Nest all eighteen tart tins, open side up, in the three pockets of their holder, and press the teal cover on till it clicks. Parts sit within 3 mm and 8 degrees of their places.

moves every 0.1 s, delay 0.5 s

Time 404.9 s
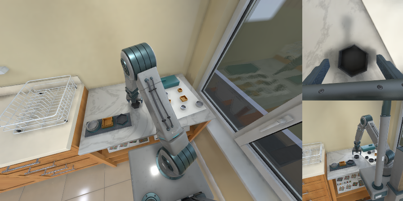C551 R465673387497596526600505495098e489544325 E485551

hold
hold
R500510500500501500485
R499519500500502500500
R499523500
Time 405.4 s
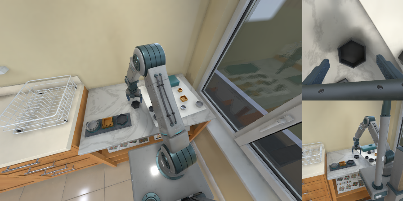C551 R465670386500600501598501481098e497547333 E485551

R500520500
R500512499
hold
hold
hold
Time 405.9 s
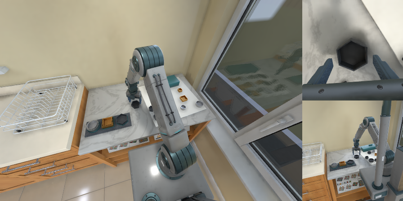C551 R465675386500600501598501480083e497549335 E485551

R500500501500500500483
hold
hold
hold
hold
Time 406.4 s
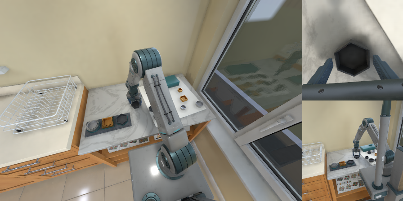C551 R465679385500600501598501479083e495552338 E485551

hold
R500489500
R499476498
R495463490500497500500e510478482
R490459480500493500500
R483466468500489500500
R476478457500486499500
R472490451500484499500
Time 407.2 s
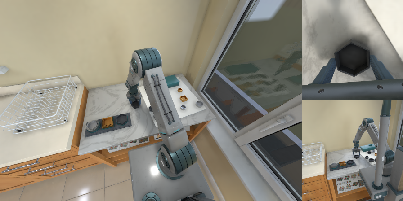C551 R465678386500600501598501479071e495551337 E485551

R472497450499483500500
R473502450499483500500
R473504453500484500500
R479508463500487500500
R486511475500491500500
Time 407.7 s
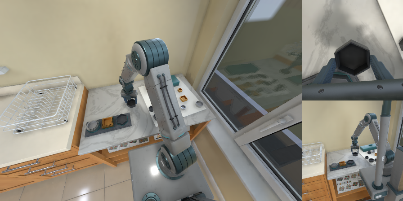C551 R458661373499600501600501494071e498540324 E485551

R494508489
R498503496
hold
hold
R500505500499499500500
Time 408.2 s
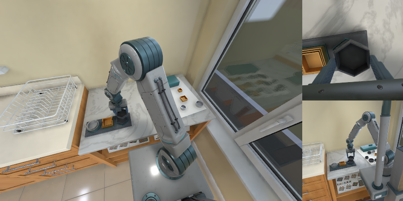C551 R445662349500600501597500522071e492536315 E485551

R500511499
R500515500
R500516500
R500515500
R500513500
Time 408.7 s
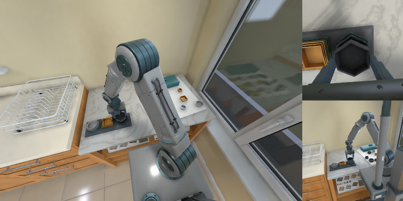C551 R443664346500600501597500526071e490537315 E485551

R500508500
hold
hold
hold
R500499499500500500510
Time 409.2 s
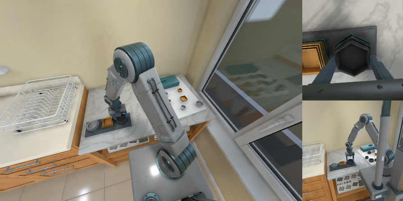C551 R443672346500600500596500527071e486541318 E485551

R500499499500500500507
R500500500
hold
hold
hold
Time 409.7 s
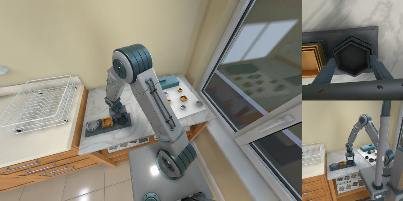C551 R442674346500600500596500527072e485542319 E485551

R503490500
R507482501500499500500
R523481502501497500500
R540488504500496500500
R551493506500496500500
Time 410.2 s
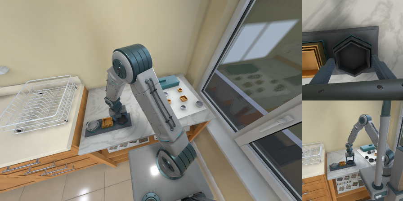C551 R442674346500600500596500527078e485542319 E485551

R554496507500496500500
R554498506500495499500
R553500506500495499500
R553500506500495499500
R554500506500496500500
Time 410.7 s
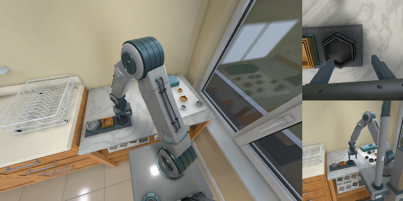C551 R454667347499600501595500531078e493536316 E485551

R554501506500496500500
R554502506500496499500
R552504506500495499500
R549507506500496499500
R538511505500497499500
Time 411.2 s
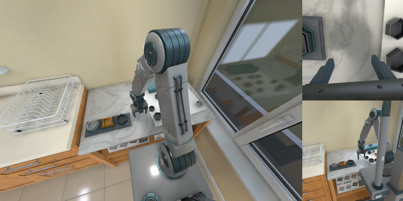C551 R482666350500600501592500539078e509531316 E485551

R524512503500498500500
R510508500500498500500
R503503500
hold
hold
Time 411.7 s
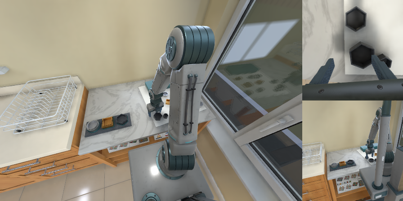C551 R509669353500600501589500546078e523530317 E485551

R500505500500501500491
R500511500
R500514500
R500512500
hold
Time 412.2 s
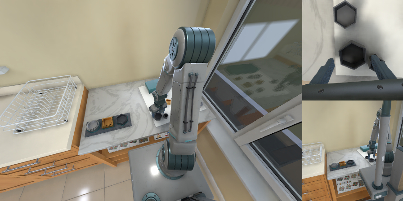C551 R513671353500600501588500548078e526532320 E485551

R500502500
hold
hold
R500500500500500500489
hold
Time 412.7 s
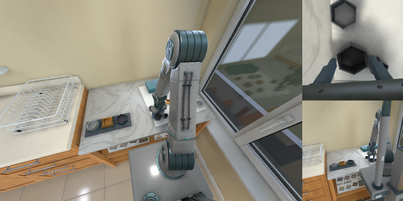C551 R513677353500600501588500547069e524535325 E485551

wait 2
R500489500e507494490
R498476499e510487478
R488465498500501500500e505482468
R474463497500502500500e496483466
R458471496500503500500
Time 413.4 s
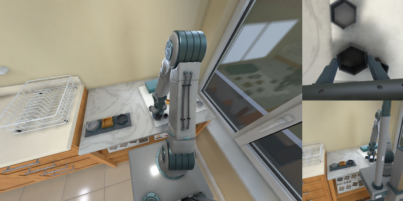C551 R513677353500600501588500547062e524535325 E485551

R449482494500504500500
R444492494500505500500
R443496494500506501500
R442499494500505501500
R443500494500505501500
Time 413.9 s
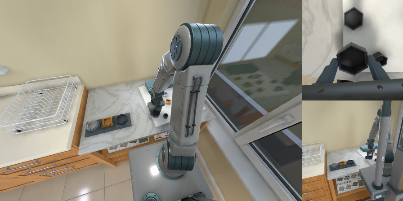C551 R506663353500600501589499545062e525528313 E485551

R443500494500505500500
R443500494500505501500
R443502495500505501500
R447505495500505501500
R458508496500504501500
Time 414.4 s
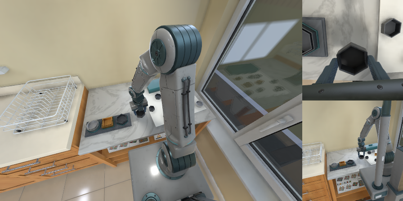C551 R476659349500600501593499537062e513528311 E485551

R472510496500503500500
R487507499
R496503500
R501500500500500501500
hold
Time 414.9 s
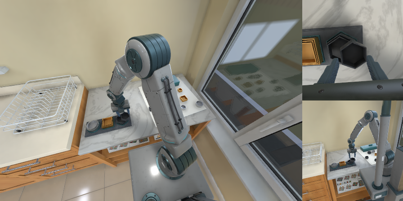C551 R448661347500600501596500528058e497534314 E485551

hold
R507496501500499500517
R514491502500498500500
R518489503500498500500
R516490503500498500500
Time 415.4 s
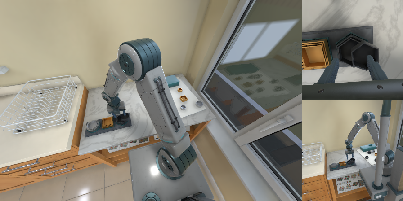C551 R443663346500600501597500526058e491537316 E485551

R510494501
R504498500
R501500500
hold
R500501500
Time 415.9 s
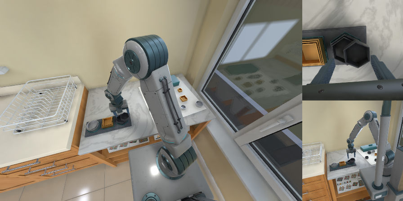C551 R448660347500600501596500528075e495535315 E485551

R500509500
R500517501
R500521501
R500519500
R500512499
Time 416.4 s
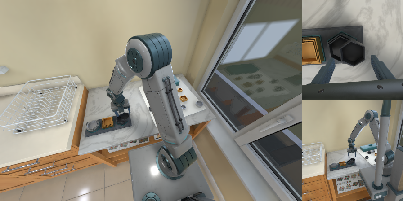C551 R450659347500600501596500529075e498533314 E485551

hold
hold
hold
hold
R500500500500500500481
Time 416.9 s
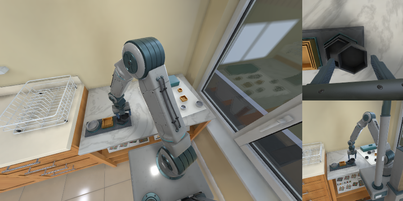C551 R450667347500600501596500529075e494537318 E485551

hold
hold
hold
hold
R501500500500500500493
R501500500500500500504
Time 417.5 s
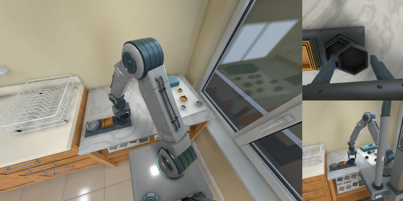C551 R450668347500600501596500529062e493537318 E485551

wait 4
R495493499
R489486498500501500500
R483487497500502500500
R481493497500502500500
R487498498
R495499499500501500500
hold
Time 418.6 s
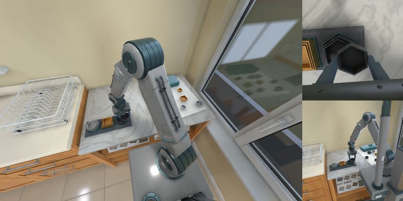C551 R449667347500600501596500529062e493537318 E485551

hold
R500506500
R500512500
R500515500
R500515501
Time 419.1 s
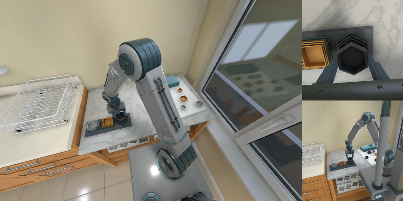C551 R443663346500600501596500526062e491537316 E485551

R501515500
R501513500
R500508500
hold
hold
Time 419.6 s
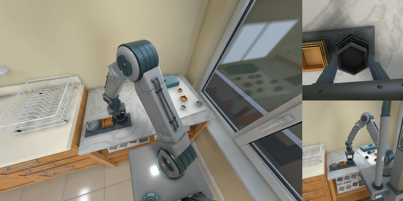C551 R442667346500600501597500526062e489539317 E485551

hold
R500500500500501500510
R500500500500501500508
hold
hold
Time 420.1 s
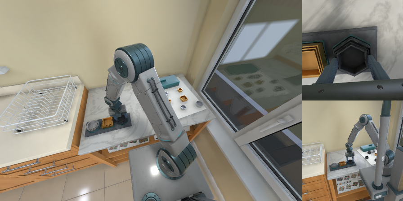C551 R442673346500600501597500526062e486542320 E485551

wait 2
R502490501
R506482504500499500500
R519481515
R533488527500498500500
R541493534
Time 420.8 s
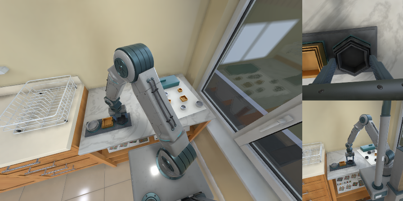C551 R442673346500600501597500525070e486542320 E485551

R542496535500499500500
R542498535500499500500
R542500536500498500500
R543500536500498499500
R542500535500498499500e526505516
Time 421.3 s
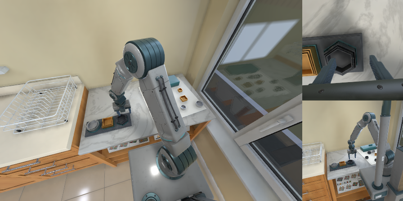C551 R452666354500600501596500527070e494538319 E485551

R542500535
R543500536500499500500
R543500535500498500500
R542500534
R542501535500499500500
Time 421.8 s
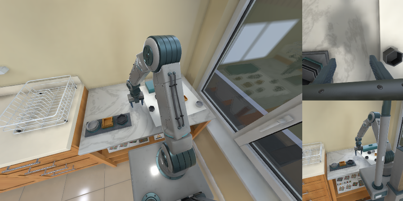C551 R474665372500600501595500530070e507538326 E485551

R542502535500499500500
R541505535500498499500
R539508532
R529512524501499500500
R518514515501499500500
